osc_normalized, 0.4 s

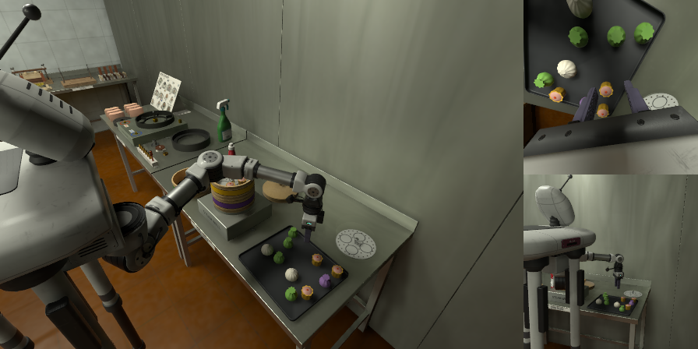R 805 -111 127, -1 1 -100, 78 63 0, 48. Base. Camera 267 -607 872, 46 69 -56, 83 -56 -1

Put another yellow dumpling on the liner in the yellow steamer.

[0.056, -0.275, -0.301, 0.000, 0.000, 0.000, 0.12, 0.000, 0.000, 0.000]
